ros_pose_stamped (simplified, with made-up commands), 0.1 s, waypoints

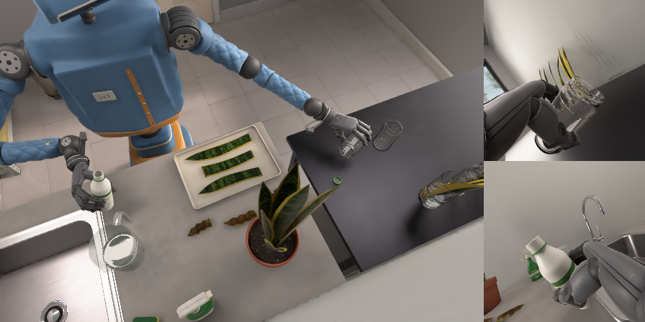R 456 -100 270, 62 71 -33, 78 -53 33, 37, tips 16 17 123, 26 69 125, 6 73 125, -15 76 121. L 411 809 101, 45 47 -76, -53 -54 -65, 64, tips 17 -6 124, 27 -86 125, 6 -88 125, -16 -88 121. Camera 893 224 1134, -45 11 -89, 27 96 -1
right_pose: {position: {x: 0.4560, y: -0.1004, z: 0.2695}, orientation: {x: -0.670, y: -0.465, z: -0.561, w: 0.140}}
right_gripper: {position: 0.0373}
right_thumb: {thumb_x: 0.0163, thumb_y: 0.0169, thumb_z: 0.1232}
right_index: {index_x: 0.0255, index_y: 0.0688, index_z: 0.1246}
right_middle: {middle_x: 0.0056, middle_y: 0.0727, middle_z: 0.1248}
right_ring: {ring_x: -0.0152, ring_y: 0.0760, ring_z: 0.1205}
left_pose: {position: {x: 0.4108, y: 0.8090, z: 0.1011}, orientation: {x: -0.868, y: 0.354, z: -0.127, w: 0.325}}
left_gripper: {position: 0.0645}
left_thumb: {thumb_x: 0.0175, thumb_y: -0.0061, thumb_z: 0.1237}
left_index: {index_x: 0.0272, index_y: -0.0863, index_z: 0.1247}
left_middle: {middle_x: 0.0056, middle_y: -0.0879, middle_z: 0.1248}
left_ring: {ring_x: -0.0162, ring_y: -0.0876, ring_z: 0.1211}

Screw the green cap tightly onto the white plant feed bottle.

right_pose: {position: {x: 0.4557, y: -0.1004, z: 0.2695}, orientation: {x: -0.673, y: -0.465, z: -0.558, w: 0.136}}
right_gripper: {position: 0.0224}
right_thumb: {thumb_x: 0.0192, thumb_y: 0.0479, thumb_z: 0.1152}
right_index: {index_x: 0.0245, index_y: 0.0510, index_z: 0.1196}
right_middle: {middle_x: 0.0056, middle_y: 0.0620, middle_z: 0.1219}
right_ring: {ring_x: -0.0153, ring_y: 0.0730, ring_z: 0.1201}
left_pose: {position: {x: 0.4112, y: 0.8094, z: 0.1039}, orientation: {x: -0.878, y: 0.327, z: -0.159, w: 0.311}}
left_gripper: {position: 0.0502}
left_thumb: {thumb_x: 0.0191, thumb_y: -0.0419, thumb_z: 0.1184}
left_index: {index_x: 0.0252, index_y: -0.0653, index_z: 0.1226}
left_middle: {middle_x: 0.0056, middle_y: -0.0771, middle_z: 0.1237}
left_ring: {ring_x: -0.0162, ring_y: -0.0819, ring_z: 0.1210}
